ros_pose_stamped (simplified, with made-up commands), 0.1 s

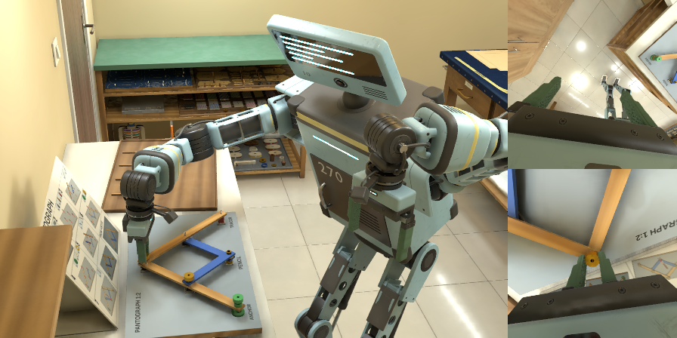R 630 -195 71, 0 0 -100, 65 76 0, 23. L 452 418 389, 0 0 -100, 0 -100 0, 110. Base. Camera 1245 1063 1067, -54 -70 -47, -79 61 1
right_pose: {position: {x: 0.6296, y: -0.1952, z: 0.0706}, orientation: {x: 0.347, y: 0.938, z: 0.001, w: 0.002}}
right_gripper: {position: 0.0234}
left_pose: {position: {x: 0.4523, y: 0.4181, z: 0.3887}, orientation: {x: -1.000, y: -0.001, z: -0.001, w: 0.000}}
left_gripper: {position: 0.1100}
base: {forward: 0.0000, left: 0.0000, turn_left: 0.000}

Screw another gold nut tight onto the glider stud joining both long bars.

right_pose: {position: {x: 0.6300, y: -0.1942, z: 0.0701}, orientation: {x: 0.560, y: 0.829, z: 0.000, w: 0.002}}
right_gripper: {position: 0.0153}
left_pose: {position: {x: 0.4523, y: 0.4181, z: 0.3888}, orientation: {x: -1.000, y: -0.001, z: -0.001, w: 0.000}}
